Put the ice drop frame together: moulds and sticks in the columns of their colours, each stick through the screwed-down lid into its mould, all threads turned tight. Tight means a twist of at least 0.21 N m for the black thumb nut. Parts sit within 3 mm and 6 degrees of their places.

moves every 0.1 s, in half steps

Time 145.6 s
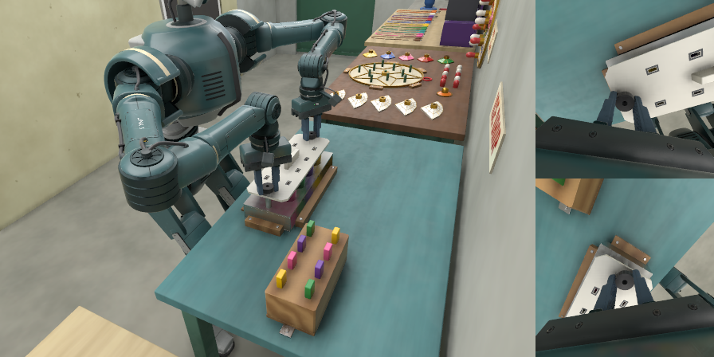C535 R493630428500600500402500478028e450576366 L526632495500600499410499456029e549566566

R502500501500570500500 L498500499503566500500
R502500501500556500500 L498500499501552498500
R502500501500536500500 L498500499500534500500
hold
hold
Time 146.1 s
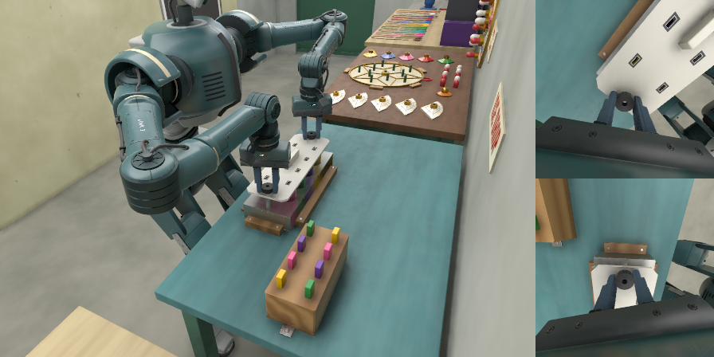C535 R493630428500600500402500519028e450577367 L526632495500600500400500494028e549566566

R500500500500502500510 L498500499500502500510
hold
hold
hold
R500498500
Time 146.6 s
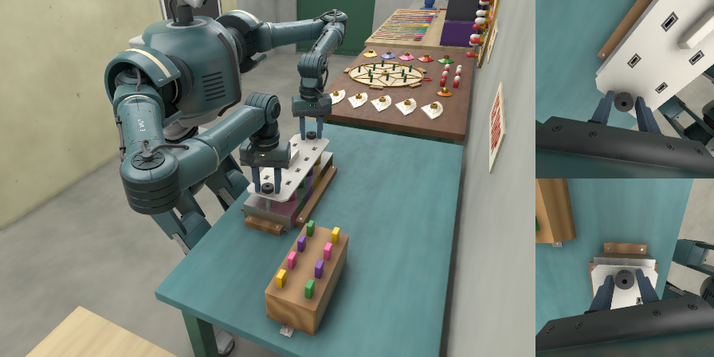C535 R493630428500600500402500520038e450577367 L526632495500600500400500495038e550566565

R500486500 L500486500
R501470498 L502470501
R508464488500488500500 L511464512e493476518
R518468476500476500500 L525464524
R522480468500468500500 L542464541
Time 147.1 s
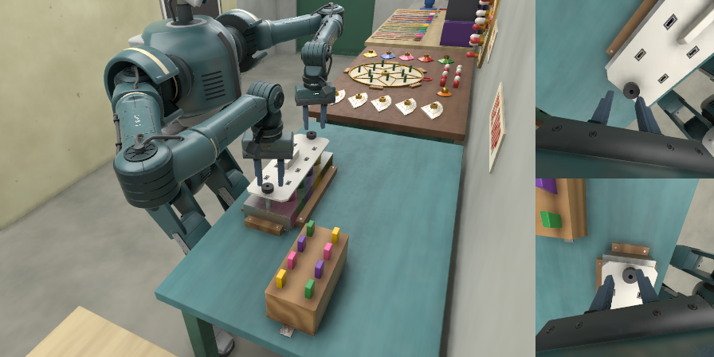C535 R496622424500600500400500508038e449573366 L529623499500600499400500495038e548562570

R524488465500464500500 L560464556
R524490465500462500500 L569468564
R523492467500462500500 L572472567
R522496468498462499500 L571474568
R522498468498462499500 L572472567
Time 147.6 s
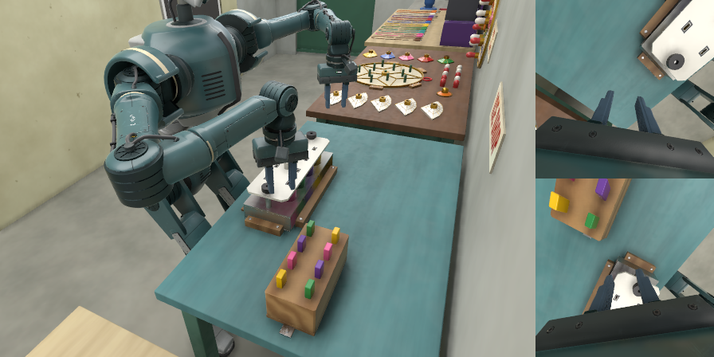C535 R502620415500600500404500472038e447572365 L548615517500600499400500494038e537562590

R522496468500462500500 L569474564
R520496470500462500500 L563478559
R519498472500462500500 L549484544
R520500470498462499500 L532490530503500500500
R522500468498462499500 L517496514
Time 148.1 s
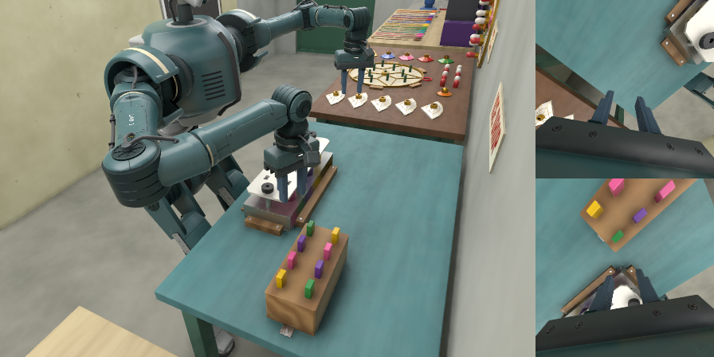C535 R507619407500600500420500440038e446572365 L562610530500600500400500495038e531563597

R523502467500462500500
R523502467500464500500e498494499 L500500500500500500500
R521502466500464500500
R524506463498462499500
R525512464498462499500
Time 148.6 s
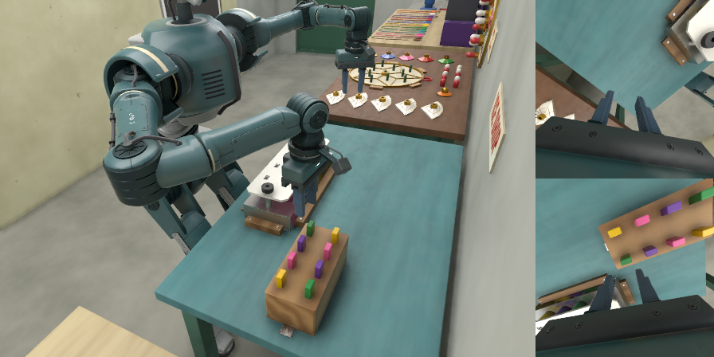C535 R514620397500600500446500416038e447571365 L562610530500600500400500495038e531562597

R520516473500472500500
R510522485500484500500
R502518494
R501508498
hold
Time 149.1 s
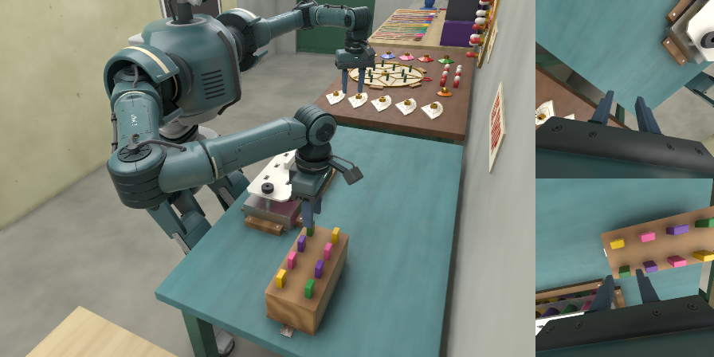C535 R516624394500600500455500410038e447573365 L562610530500600500400500495038e531562597

hold
hold
R496520502
R495540503
R496546502
R499538502501500498500
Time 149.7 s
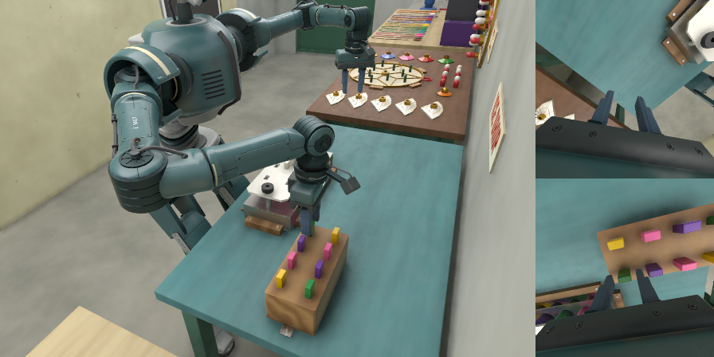C535 R515631395499600500455500411038e447576366 L562610530500600500400500495038e531562597

R500520500
R500506500
hold
hold
R500500500500500500480
hold
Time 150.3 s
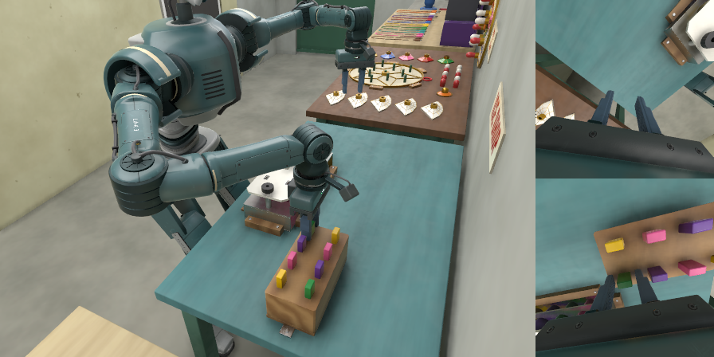C535 R515634395500600500455500411031e446577366 L562610530500600500400500495038e531562597

hold
hold
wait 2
R500494500500500500496
R500480500
R500460500
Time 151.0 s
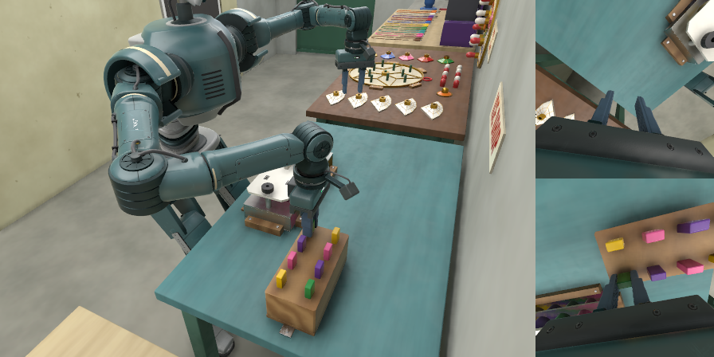C535 R515632395500600500455500411021e446576365 L562610530500600500400500495038e531562597

R501440498
R501432498
R500436500
R497446513
R492460538
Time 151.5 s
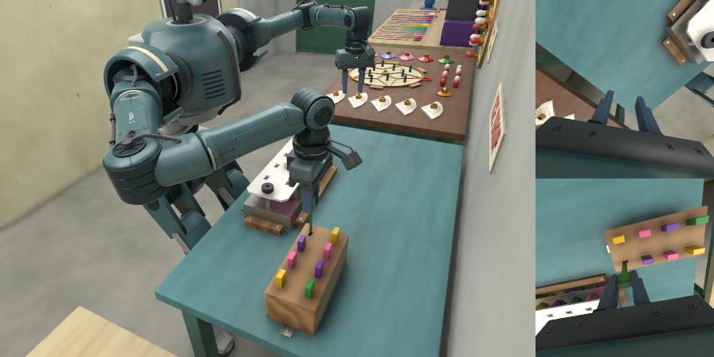C535 R515616396500600500455501411021e447570365 L562610530500600500400500495038e531562597

R487468565e520482504
R479472590e531482510
R476476603e542488515
R475478607e550486519 Le499496502
R473482606502498501500e555482525
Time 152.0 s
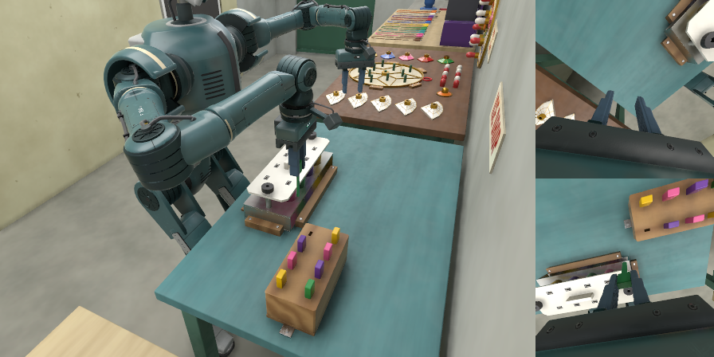C535 R510608420501600500455500411021e456566369 L562610530500600500400500495038e531562597

R474484604e562486532 Le497498503
R475484607502500501500e568488537
R475488607e572486545
R477496598e566484549
R483500582e558490549
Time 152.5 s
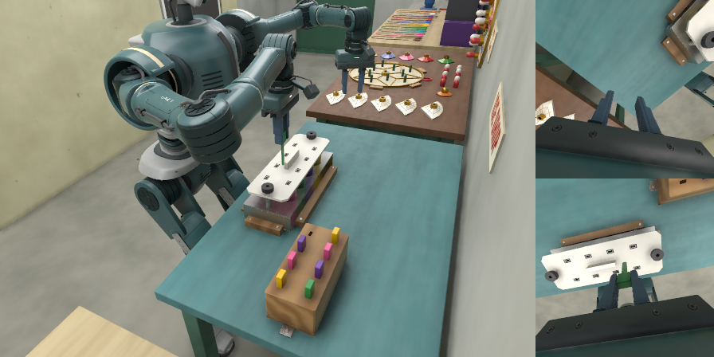C535 R503605448500600500456500410021e475561380 L562610530500600500400500495038e530562597

R487510555502500501500e540502536
R492520528e518510516
R498520509e506512505
Re502508501
R500504500
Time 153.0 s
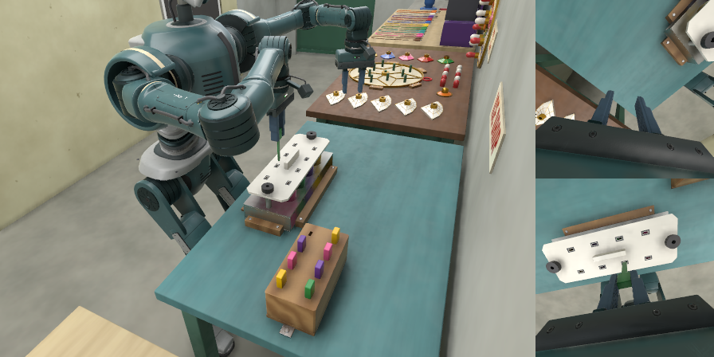C535 R501608456500600500456500410021e480563385 L562610530500600500400500495038e530562597

hold
hold
hold
R495512503
R489524507
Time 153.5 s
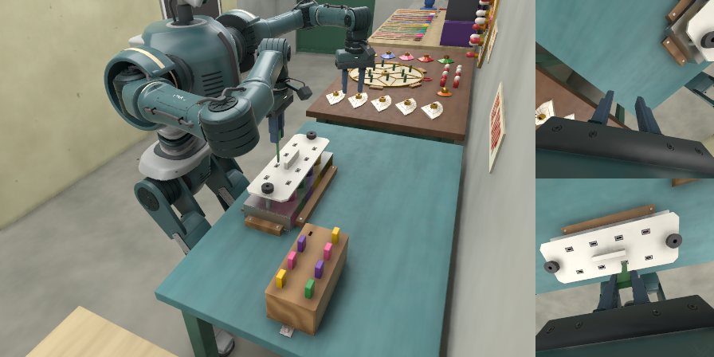C535 R500610457500600500456500410021e480564385 L562610530500600500400500495038e530562597

R490526505
R497526503
R500536500
R500548500
R500554500
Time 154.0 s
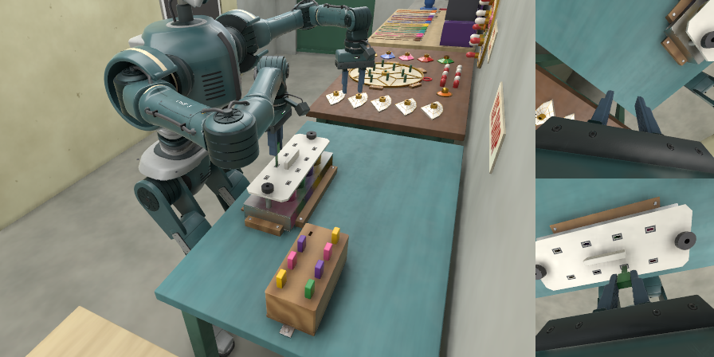C535 R499621457500600500456500410021e481569385 L562610530500600500400500495038e530562597

R500556500
R500544500
R500528500
R500514500
hold
